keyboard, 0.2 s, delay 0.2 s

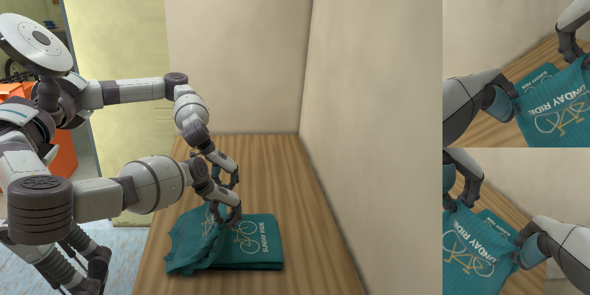R -3 786 897, -7 100 -1, 99 7 14, 1, tips 26 51 151, 30 75 155, 6 70 153. L -3 788 1100, -8 100 0, -100 -8 4, 3, tips 20 -49 152, 31 -73 154, 6 -72 154. Base. Camera 994, -1 48 88, 100 1 0

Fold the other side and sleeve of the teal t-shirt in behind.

R> d15 f12 w1 j1 x1 L> d15 f11 w1 j1 x3
